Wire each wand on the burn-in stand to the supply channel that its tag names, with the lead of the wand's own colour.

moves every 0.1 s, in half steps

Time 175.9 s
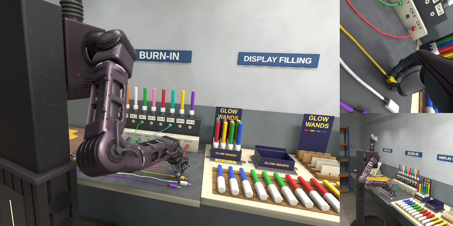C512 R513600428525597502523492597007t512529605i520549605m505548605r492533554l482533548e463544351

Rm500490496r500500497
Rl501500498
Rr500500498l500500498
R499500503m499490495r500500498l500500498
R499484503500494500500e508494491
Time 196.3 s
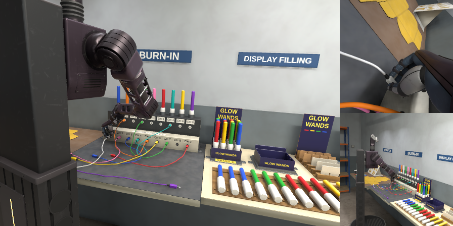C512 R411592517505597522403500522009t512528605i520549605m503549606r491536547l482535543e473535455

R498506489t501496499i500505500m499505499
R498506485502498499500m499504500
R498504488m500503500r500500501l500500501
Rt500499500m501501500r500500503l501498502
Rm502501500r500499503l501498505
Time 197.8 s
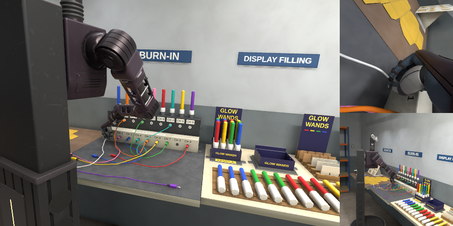C512 R411594515505597523402500521004t513530605i521545605m504548606r492534553l482533549e474535454

R500500500r500500498l501500498
Rr500500498l501501498
R501500502i493474484r500500498
R504498507m497472481r500500498l500500498
R507496512
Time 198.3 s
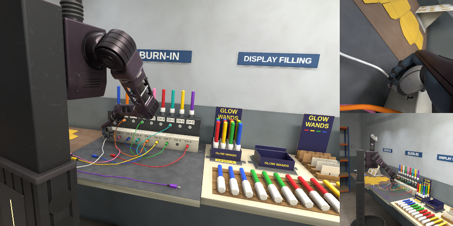C512 R411593515505597523402500521004t514531604i521546606m506549606r492534550l483533546e474535454

R512496516i493473484r500500498l500500498
R514498520e504486511
R517498525e504482516
R519498529i492472484r499501499l500501499e503482514
R517500525e501488511
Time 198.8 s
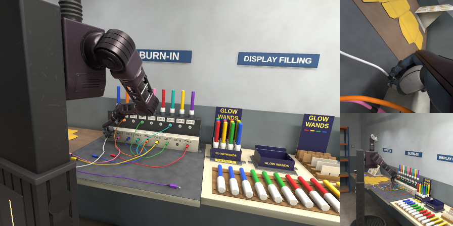C512 R412593517505597522402500520003t515533604i521547606m506550607r492534548l482534544e474533456

hold
Rt506545464i491471483m496469479r500501499l500501499
hold
R513500518t506544466i491472484m496471481
R507500508t503536477i493478489m497476485r500500501l500500501
R502500499t499511495i497494496m498492494r500499503l500499503
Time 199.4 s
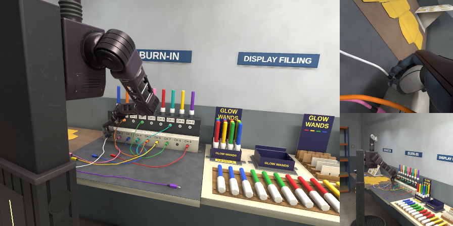C512 R413593517505597522402500520004t515533604i522548606m506551608r492535547l482535543e475532456

R502502499t498493500i499506499m499503497r500499507l501498506
R502496499t498490501i499507499m499504498r500499505l500499503
R501476495502504499500t499489501i499507500m500504499
R498454485502510499500t499493501i498505499m500502499r500500502l500500501
R496440465500520500500t500498500i499502500
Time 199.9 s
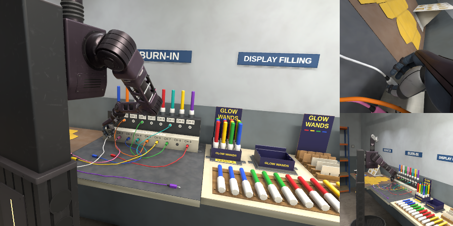C512 R413588515506597523403500524021t513523604i520556605m505556605r492534554l482534547e479532456

R500432447500530500500t500501500i500499500m500499500r500500502
R512434433501536502500l500500501
R527440427501540502500
R546462423501538502500
R560484420501536502500l501500501
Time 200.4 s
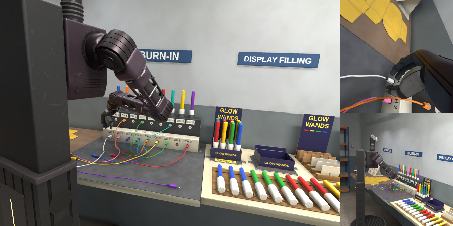C512 R417573500511597522414499551019t513523604i520555605m505555605r492534555l482533549e491536444

R572502420500534500500
R575514422500532500500
R578520423500530500500l500499500
R578520423500530500500
R576518424502530499500
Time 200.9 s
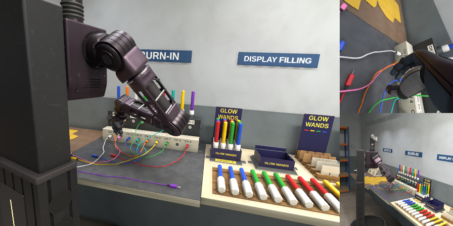C512 R439575477517597518435497576019t513523605i520555605m505555605r492534556l482533550e505541418

R575518425502530499500
R577518426500530500500
R576518427500530500500e538462398
R576518427500530500500e536452401
R576518427500530500500e532444403
